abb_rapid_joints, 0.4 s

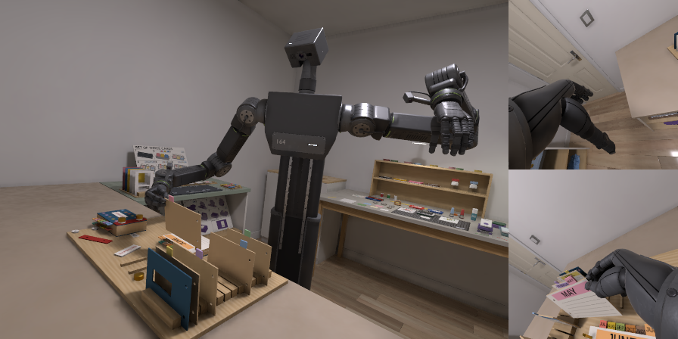R joints -29 29 26 98 117 -46 1, 394 -359 174, 39 90 -18, 90 -42 -12, 0, tips 13 36 104, 19 45 105, 5 45 105, -8 35 49, -18 34 44. L joints -45 82 68 133 80 -81 36, 395 360 419, 0 0 -100, -100 0 0, 81, tips 13 10 103, 18 -89 104, 3 -90 105, -11 -90 102, -24 -88 86. Torso joints 846. Base. Camera 1102 124 400, -96 -27 -12, -28 95 10
T_ROB_R: MoveAbsJ [-28.5,29.4,26.2,98.3,116.8,-46.4,1.1], vmax, fine, tool0;
T_ROB_R: g_MoveTo 0.0;
T_ROB_R: Set_thumb [13.2,35.9,103.7];
T_ROB_R: Set_index [19.5,45.0,105.0];
T_ROB_R: Set_middle [5.5,44.6,104.6];
T_ROB_R: Set_ring [-8.5,34.6,48.8];
T_ROB_R: Set_little [-18.2,34.3,44.0];
T_ROB_L: MoveAbsJ [-44.9,82.3,68.2,132.6,79.9,-80.7,35.9], vmax, fine, tool0;
T_ROB_L: g_MoveTo 80.6;
T_ROB_L: Set_thumb [12.6,10.4,103.3];
T_ROB_L: Set_index [17.7,-89.1,104.2];
T_ROB_L: Set_middle [3.4,-89.6,105.2];
T_ROB_L: Set_ring [-10.5,-90.1,102.1];
T_ROB_L: Set_little [-23.6,-87.9,85.7];
Set_torso [846.2];
Set_base [0.0,0.0,0.0];

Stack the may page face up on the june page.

T_ROB_R: MoveAbsJ [-38.4,44.3,24.8,99.7,117.2,-45.9,29.6], vmax, fine, tool0;
T_ROB_R: g_MoveTo 0.5;
T_ROB_R: Set_thumb [20.0,74.6,74.8];
T_ROB_R: Set_index [14.4,23.6,92.2];
T_ROB_R: Set_middle [3.5,23.9,90.0];
T_ROB_R: Set_ring [-8.5,35.0,47.9];
T_ROB_R: Set_little [-18.2,35.1,43.3];
T_ROB_L: MoveAbsJ [-44.9,82.3,68.2,132.7,79.8,-80.6,36.0], vmax, fine, tool0;
Set_base [0.0,0.1,0.0];
